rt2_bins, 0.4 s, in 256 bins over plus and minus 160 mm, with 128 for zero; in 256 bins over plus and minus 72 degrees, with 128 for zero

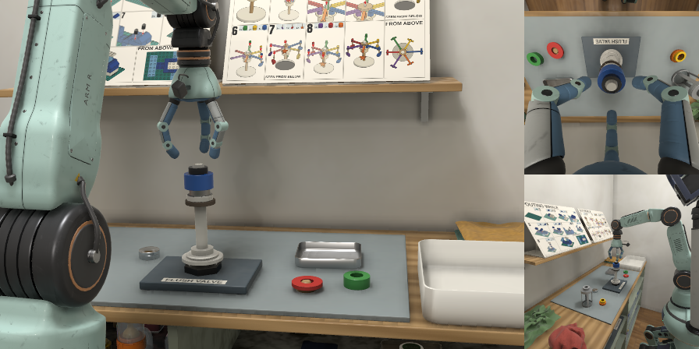R 438 3 260, 0 1 -100, 41 91 1, 68, tips 0 -42 146, 36 21 147, -36 21 147. Base. Camera -663 -463 450, 94 29 -20, 29 -96 -3

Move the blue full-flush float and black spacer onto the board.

0 128 128 98 128 128 128 134 128 128 128 128 128 128 128 128 128 128 128 128
